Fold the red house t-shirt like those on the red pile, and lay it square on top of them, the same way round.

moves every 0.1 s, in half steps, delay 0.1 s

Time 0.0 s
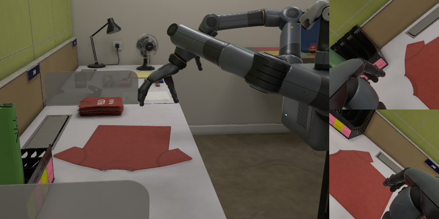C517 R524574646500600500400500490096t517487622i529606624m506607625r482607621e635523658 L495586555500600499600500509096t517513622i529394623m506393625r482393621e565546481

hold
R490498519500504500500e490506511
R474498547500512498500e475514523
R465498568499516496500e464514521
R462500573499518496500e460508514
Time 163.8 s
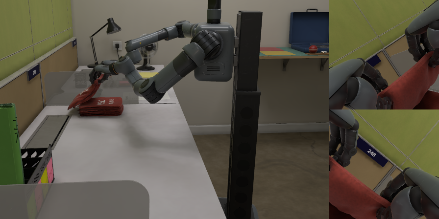C517 R410608764447585499415447499005t517537622i524558625m506559625r487552621e528546805 L410609733453584527580553472004t518460621i525439624m506439624r487444621e487595630

R527522500e535544508 L527522500
R517512502e521528503 L516512500
Re506510501
hold
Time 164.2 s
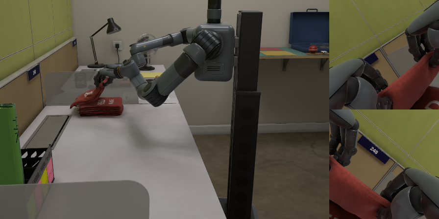C517 R415612764447585499415447499005t517537622i524558625m506559625r487552621e534555807 L415613733453584527580553472004t518460621i525439624m506439624r487444621e490598629

hold
R500500500
hold
L502498500
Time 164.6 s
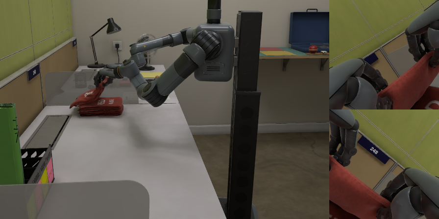C517 R415612764447585499415447499005t517537622i524558625m506559625r487552621e534555807 L415613733454584527580553472004t518460621i525439624m506439624r487444621e490598629

hold
hold
R510510500e515522501 L510510498
R520520499e529542501 L520520499
R525526500e535550500 L525524500
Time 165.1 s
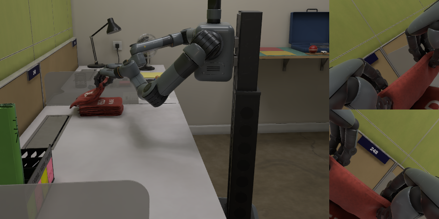C517 R415613764447585499415447499005t517537622i524558625m506559625r487552621e535557807 L416613733454584527580553472004t518460621i525439624m506439624r487444621e490599629

R523524501e534552496 L525522502
R523524501e535550494 L523524501
R523524501e535548492 L522524499
R525524500e533544490 L525524500
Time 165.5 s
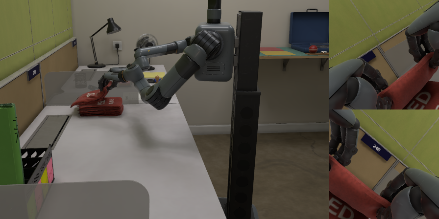C517 R421619764447585499415447499005t517537622i524558625m506559625r487552621e543568806 L421619733453584527580553472004t518460621i525439624m506439624r487444621e493602628

R523524501e535542490 L523524501
R519520502e528536489 L518522500
R516518500e524530488 L516520500
R516518498e522528489 L516518500
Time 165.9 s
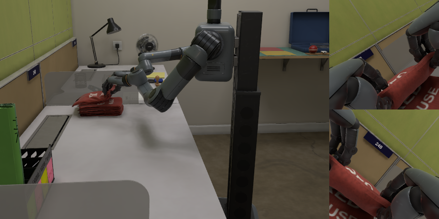C517 R425624764447585499415447499005t517537622i524558625m506559625r487552621e550576804 L426624733453584527580553472004t518460621i525439624m506439624r487444621e496604627

R516518500e522526489 L516516500
R515518501e520524489 L516516500
R515516501e518522488 L515516501
R508510500 L508512500
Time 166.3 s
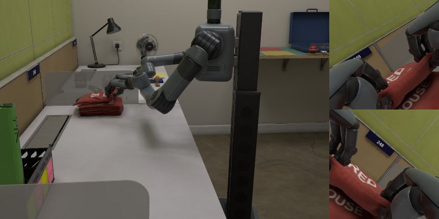C517 R429628764447585499415447499005t517537622i524558625m506559625r487552621e555582801 L429628733453584527580553472004t518460621i525439624m506439624r487444621e498606627

R504504499
hold
hold
hold
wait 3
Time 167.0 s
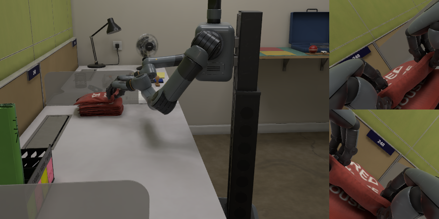C517 R430629764447585499415447499005t517537622i524558625m506559625r487552621e556584800 L430629733453584527580553472004t518460621i525439624m506439624r487444621e499606627

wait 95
R504502499500500502500e507510494 L504502499
R506504499e515522486 L507506496500500502500
R508506498501500504500e519528483 L509506496501500504500
R510508498e519526483 L508506498503500503500
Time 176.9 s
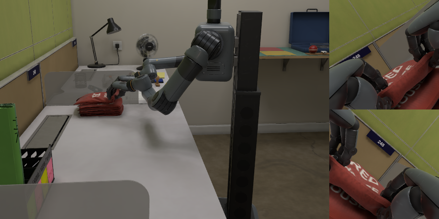C517 R431630764446584500416446499005t517537622i524558625m506559625r487552621e558586799 L431630733453584527579554472004t518460621i525439624m506439624r487444621e499607626

R507506496499500504500e519524483 L508506498
R507506496499500504500e517520484 L507508496500500502500
R508508498e517520484 L507506496501500504500
R508506498501500504500 L507506496501500504500
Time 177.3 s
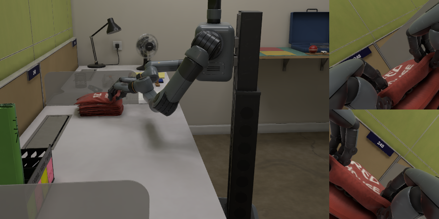C517 R432631763444583500417444499005t517537622i524558625m506559625r487552621e562591796 L433631732451582528578556473004t518460621i525439624m506439624r487444621e501607626

hold
L502502500
hold
hold
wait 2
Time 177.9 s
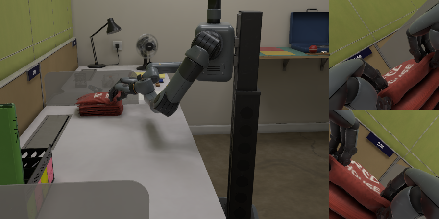C517 R433632763443582500418443499005t517537622i524558625m506559625r487552621e564593793 L433632732450582529577557473004t518460621i525439624m506439624r487444621e501608625

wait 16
R502498500t502516495i499488496m500493497 L502498500
R504496499t502514495i499490496 L504496501t501489496i499510497
R506496501t501510497i499492497m500495498r500502500 L506496501t501491497i499509498
R504496501t500502500i500498499m500499499r499506500 L506496501t500492498m500504499
R504496501t500494501i500504500m500503499r499508499 L506498501t500496499i500506498m500503499r500499500
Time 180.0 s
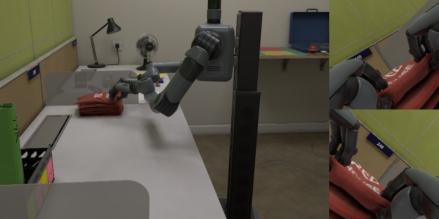C517 R434631763443582500418443499005t517537623i525558625m506559625r487552621e565593794 L434631732450582529577557473004t518460621i525439624m506439624r487444621e502608625

R504496499t500496501i500503500m500502499r499507500 L504498501t499503501i500501499m500499500r500495500
R504496499t500492500i501507499m500506499r499509500 L504496501t499510502i500496500m500496500r499491500
R504494499t500496500i500503500m500502500r500504500 L506496501t499508501i500497500m500497500r499494500
R504494501t500493500i501506500m500506500r499507500 L506496501t500512501i501492500m500493500r499492500
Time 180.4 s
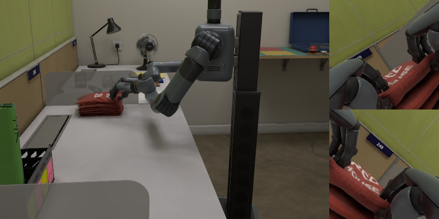C517 R435631763443582500418443499014t517532624i525562625m506562624r486561621e565593794 L435631733450582528577557473010t517465623i525439624m506438624r486440621e502608625

R504496499t500498500i500502500m500502500r500503500 L504496501t500504500i500498500m500498500r500498500
R504496499t500495500i501505500m500506500r499507500 L504496501t500507500i501494500m500494500r499494500
R504496499t500499500i500502500m500502500r500502500 L504496501t500502500i500498500m500498500r500498500
R504496499t500494500i501506500m500506500r499506500 L504496501t500506500i501494500m500494500r499493500
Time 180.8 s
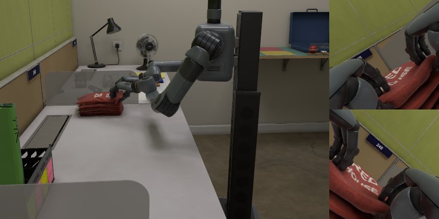C517 R435630763442582500418442499024t517526624i525567625m506567624r486567621e566592794 L436630733450582529577557473024t517474624i525433625m506433624r486433621e502609625

R504496499t500498500i500502500m500502500r500502500 L504496501t500502500i500498500m500498500r500498500
R504496501t500494500i501506500m500506500r499506500 L506496501t500506500i501494500m500494500r499494500
R504496501t500498500i500502500m500501500r500501500 L506496501t500502500i500498500m500498500r500498500
R504496499t500493500i501506500m500506500r499506500 L505496503t500506500i501494500m500494500r499494500
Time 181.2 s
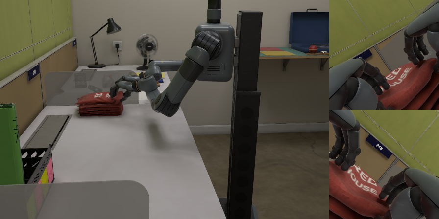C517 R436629763443582500418443499033t517522624i526572625m506572624r485572621e567591794 L437629733450582529578557473033t517478624i526428625m506428624r485428621e503609625

R504496499t500495500 L505496503t500505500
Lm500496500
Lt500502500
hold
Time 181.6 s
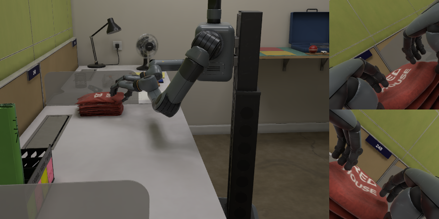C517 R437628763442582500418442499045t517516624i526577625m506577624r485578621e568591795 L438629733450582528577557473045t517484624i526423625m506423624r485423621e503609625

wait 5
R512494499t500498500i500502500m500502500r500502500 L512494499t500502500i500498500m500498500r500497500
R525488500 L525488500i500497500
R531486501t500496500i500504500m500504500r500504500 L531486499t500504500i500496500m500496500r500496500
R529482499500500498500t500498500i500502500m500502500r500502500 L531482499t500502500i500498500m500498500r500498500
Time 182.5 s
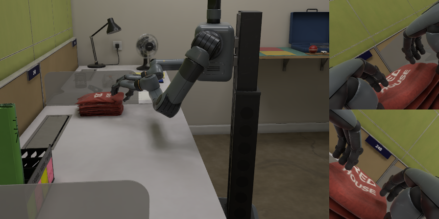C517 R439627763443582500418443499048t517515624i526579625m506579625r485579621e570590795 L441627733450582529578557473048t517485624i526421625m506421625r484420621e504609625

R528466495498504492500t500495500i500505500m500505500r500505500 L529466491496500493500t500505500i500496500m500495500r500496500
R527448494499506486500t500498500i500502500m500502500r500502500 L527448483491500488500t500502500i500498500m500498500r500498500e493496496
R528442489500506482500t500494500i501506500m500506500r499506500 L528440479490500484500t500506500i501494500m500494500r499494500
R528442489500506482500t500498500i500502500m500502500r500502500 L525438477490500484500t500502500i500498500m500498500r500498500
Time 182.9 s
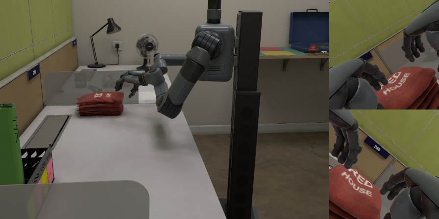C517 R446620763447585501415447502056t517511624i527583625m506583624r484583621e574585798 L447620731454585526580553471056t516489624i527417625m506416624r484417621e505610624

R522448491500506482500t500493500i501507500m500507500r499507500e488468519 L521442476490502486500t500507500i501493500m500494500r499494500
R517456492500506482500t500498500i500502500m500502500r500502500e483474516 L514446474491502488500t500502500i500498500m500499500r500498500
R515458492498506482500t500493500i501507500m500507500r499507500e479474515 L510448473491500488500t500507500i501493500m500493500r499493500
R515460492498504482500t500497500i500502500m500502500r500502500e477472516 L510448473491500488500t500502500i500498500m500498500r500498500
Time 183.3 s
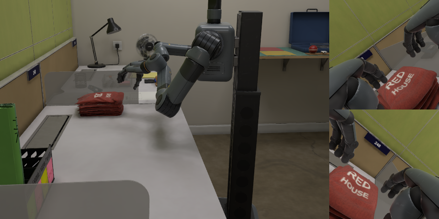C517 R452609761460591502409459506067t517506624i527588625m506589625r484589621e572577802 L452607726464591521585541467067t516495624i527411625m506412625r484412621e503609625

R514458490498504482500t500492500i501507500m500507500r499507500e473476515 L510446473491500488500t500507500i501493500m500493500r499493500e476484510
R515458492498506482500t500497500i500502500m500502500r500502500 L512446472491500488500t500503500i500498500m500498500r500498499e460472503
R515460492500506484500t500493500i501507500m500507500r499507500 L510448471491500488500t501508500i501493500m500493500r499493499e462472505
R515460492500504484500t500497500i500503500m500503500r500503500 L510448471493500487500t501503500i500498500m500497500r500498500e472478513
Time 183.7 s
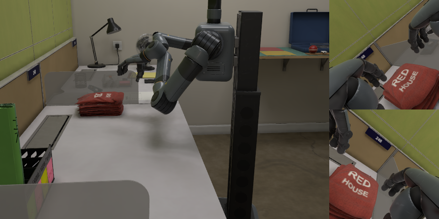C517 R456600759472596502404472510079t516499624i528594625m506594625r483594621e566572805 L455596719472595515588531465078t516500624i528406625m506406625r483406621e497605626

R515458492498504482500t501493499i501506500m500508500r499507500 L512448472493500487500t500507500i501493500m500492500r499492500e465470510
R517460492498506482500t501497500i500503500m500503500r500503500 L512448472491500488500t500503500i500498500m500497500r500497500e461466509
R515460492498506482500t500493499i500505500m500507500r499507500 L510448473491500488500t500507499i501493499m500492500r499493500e466466512
R513462493498504484500i500504499 L509452475491500488500m500495500e465462508
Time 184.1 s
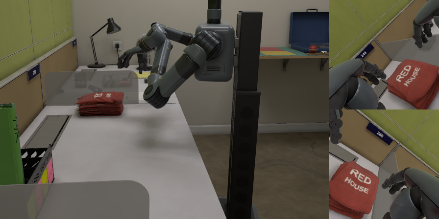C517 R460591757485599502402485514091t517493623i528600625m506600625r483600621e560566807 L457585713482598509591520463091t517507624i528400625m506400625r483400621e490599628

R507476496500502490500t500497499 L506470484e474472502
Le489490498
Ri500501500 L500498500
hold
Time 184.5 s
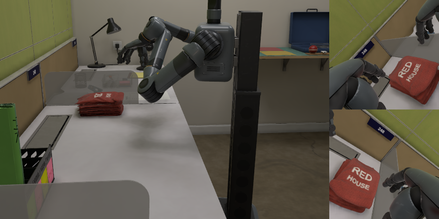C517 R462586756493600501402493516096t517489622i529604624m506605625r482605621e555563808 L459579709487599505592514462096t517511622i529395624m506395625r482395621e485594629

hold
hold
R500500498
R500502498 L498502500
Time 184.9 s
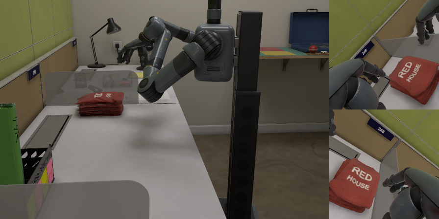C517 R462586756493600501402493516096t517489622i529604624m506605625r482605621e555563808 L459578709487599505592514462096t517511622i529395624m506395625r482395621e485594629

hold
hold
hold
R474512494500498498500m500501500
R446526490500496498500
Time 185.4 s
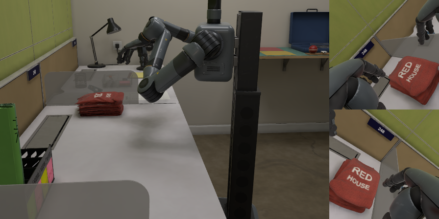C517 R462586756493600501402493516096t517489622i529604624m506605625r482605621e555563808 L459579709487599505592514462096t517511622i529395624m506395625r482395621e485594629

R434532489500494498500t500499500i500501500r500501500
R434534489500494498500e445534484 L498500499
R438532488500496500500m500501500r500501500
R440532488500496500500
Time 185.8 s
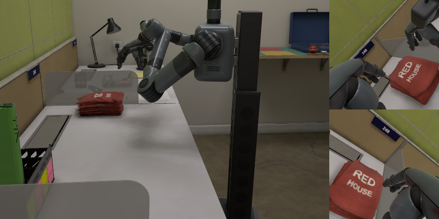C517 R449593754495600501401495513096t517488622i529604624m506606625r482606621e543566806 L458579709487599505592514463096t517511622i529395624m506395625r482395621e485594629

R438532488500494500500t500499500i500502499r500501500
R436532489500494500500m500501500 L500500500
R436532491500494498500
R438532490498494499500
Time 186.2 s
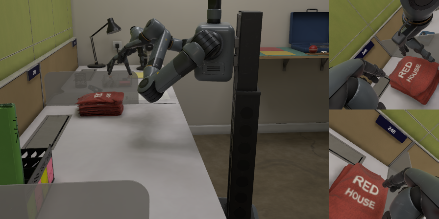C517 R435600751496600501400496509096t517487622i529603625m506606625r482607621e531572801 L459578709487599505592514463096t517511622i529395624m506395625r482395621e485593629

R444536491498496500500e462526472
R449542492500496500500e469526472
R451546491500496500500e471522472
R451544491500496500500e471518472
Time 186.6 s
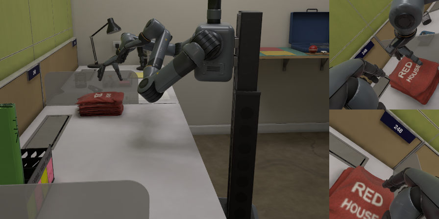C517 R422608749498600500400498505096t517487622i529602625m506607625r482607621e522577795 L459578709487599505592514462096t517511622i529395624m506395625r482395621e485594629

R453546493500496500500
R455544492500496500500
R470538495
R485532499
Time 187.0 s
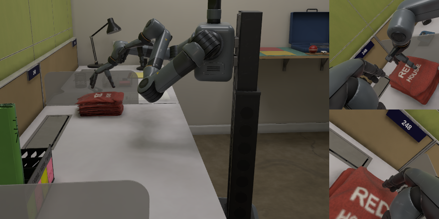C517 R412618748499600500400499501096t517487622i529602625m506607625r482607621e515580789 L459579709487599505592514463096t517511622i529395624m506395625r482395621e485593629

R494526499e497502497
R496526499e497492503
R498522500e499494504
R500518502
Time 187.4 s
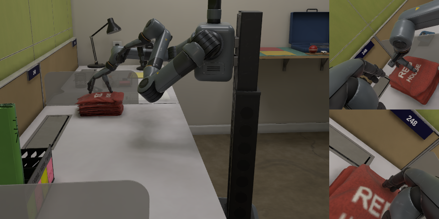C517 R409624747499600500400499501096t517487622i529602625m506607625r482607621e514580788 L459578709487599505592514462096t517511622i529395624m506395625r482395621e485594629

R500518500
R500516500
R500516500
R500516500
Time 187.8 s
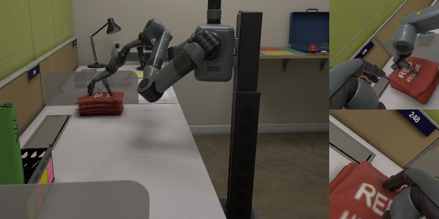C517 R409628747499600500400499501096t517487622i529602625m506607625r482607621e514581788 L459578709487599505592514462096t517511622i529395624m506395625r482395621e485594629

R502516500
R502514500
R500508500
R500504500
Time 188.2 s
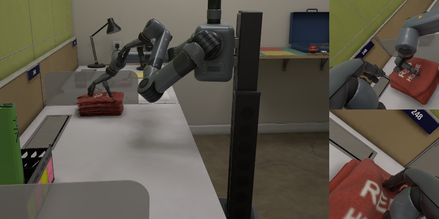C517 R409632747498600500400498501096t517487622i529602625m506607625r482607621e514582787 L459578709487599505592514462096t517511622i529395624m506395625r482395621e485594629

Ri501505498
Ri501506498
hold
Ri501506498
Ri500501500
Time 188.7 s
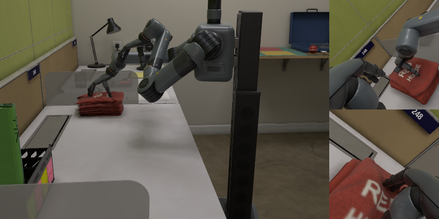C517 R409632747498600500400498501096t517487622i529606624m506607625r482607621e515582787 L459578709487599505592514462096t517511622i529395624m506395625r482395621e485594629

hold
R500504500i500498501
R500506500
R500508500
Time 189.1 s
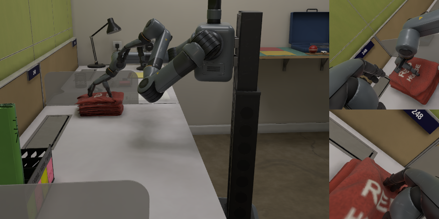C517 R409632747498600500400498501096t517487622i529607623m506607625r482607621e515582787 L459578709487599505592514462096t517511622i529395624m506395625r482395621e485594629

R500506500
R500506498500498500500
R499504496500496500500
R501504496500496498500
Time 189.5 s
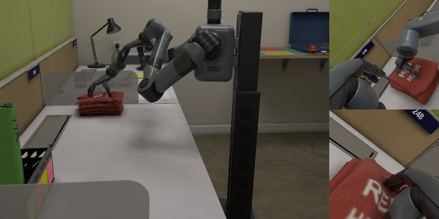C517 R409633747497600500400497500096t516487622i529606623m506607625r482607621e515582787 L459578709487599505592514462096t517511622i529395624m506395625r482395621e485594629

R499504496
R499504494500496498500t501501500
R500504492m500499499
R500502492500496498500
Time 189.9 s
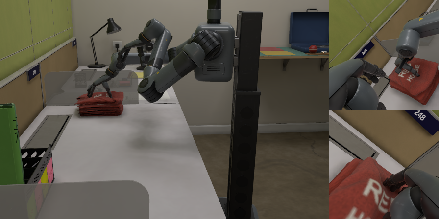C517 R409633747498600500400498498096t517487622i529606623m506607625r482607621e514582787 L459578709487599505592514462096t517511622i529395624m506395625r482395621e485594629

R498502492500496498500m500499500
hold
R499502494500498500500
hold
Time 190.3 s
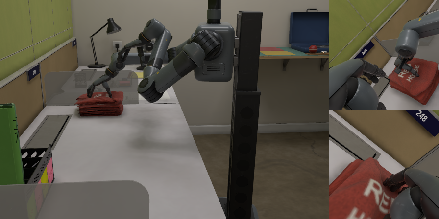C517 R409633746498600500400498497096t517487622i529606623m506607624r482607621e514582787 L459578709487599505592514462096t517511622i529395624m506395625r482395621e485594629

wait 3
Rt501502500m500500501
hold
Rt501502500
R501502498t500502500
Rt500503501
hold
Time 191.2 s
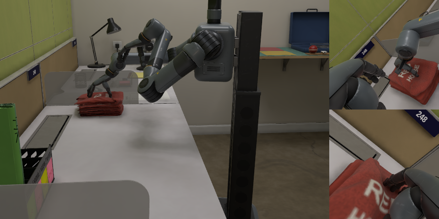C517 R409633746498600500400498497096t518490622i529606623m506607625r482607621e514582787 L459578709487599505592514462096t517511622i529395624m506395625r482395621e485594629

hold
hold
R500504498
hold
Rm500500499
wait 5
Rm500500501
hold
hold
R501502496
R501502494500496498500
R500504492
R500504492
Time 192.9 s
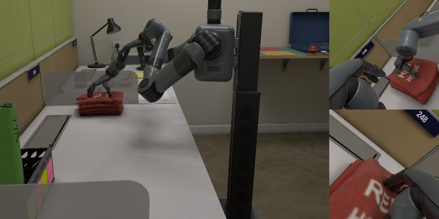C517 R409633746498600500400498496096t517491622i529606623m506607625r482607621e514582787 L459578709487599505592514462096t517511622i529395624m506395625r482395621e485594629

R500502490500496500500t500501500
R499502488r500500499
R499502488500496498500
R500502490i500499500
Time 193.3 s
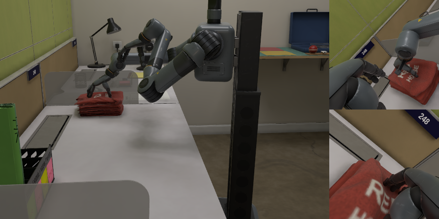C517 R409633745498600501400498494096t517491622i529606623m506607625r482607621e514582786 L459578709487599505592514462096t517511622i529395624m506395625r482395621e485594629

hold
Rr500500501
hold
Ri500503499
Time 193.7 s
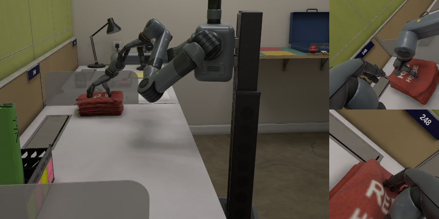C517 R409633744498600501400498493096t517491622i529603624m506607625r482607621e513582786 L459578709487599505592514462096t517511622i529395624m506395625r482395621e485594629

Rt501501500
R501504498
Ri500503499
hold
hold
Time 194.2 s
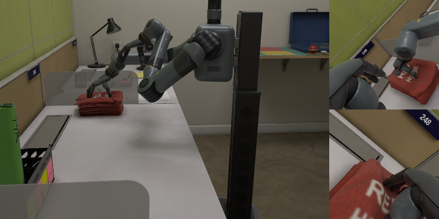C517 R409633744498600501400498493096t517492622i529606624m506608625r482607621e513582786 L459578709487599505592514462096t517511622i529395624m506395625r482395621e485594629

hold
Rm500499500
hold
Rt501500500i500499500
hold
Rr500499500
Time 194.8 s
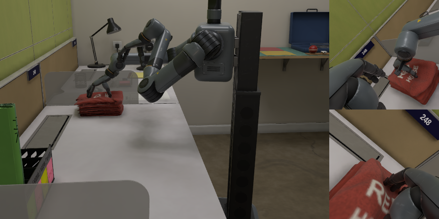C517 R409633744498600501400498493096t517491622i529607623m506607624r482607621e513582786 L459578709487599505592514462096t517511622i529395624m506395625r482395621e485594629

Rm500499500
Ri500499501
Ri500498501
R501502498
hold
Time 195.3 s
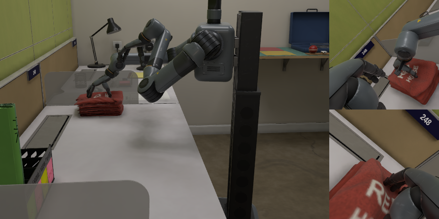C517 R409633744498600501400498493096t517491622i529607623m506607624r482607621e513582786 L459578709487599505592514462096t517511622i529395624m506395625r482395621e485594629

Rt501500500
Ri500498501
hold
hold
hold
Rm500498500
Rr500501500
hold
Rm500499501
hold
Rr500499500
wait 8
Rr500500501
Rm500499500
hold
Rm500499500
Rm500499500
R501498498m500499500
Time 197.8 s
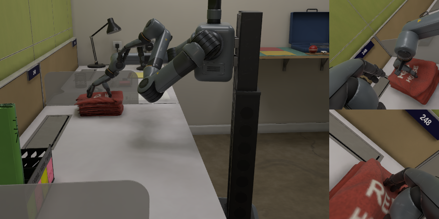C517 R409633744498600501400498493096t518491622i529606623m506607625r482607622e513582786 L459578709487599505592514462096t517511622i529395624m506395625r482395621e485594629

R501492498m500500501r500500499
R500486498m500500501
R500484498t500498500
R500484498t499496500m500500499
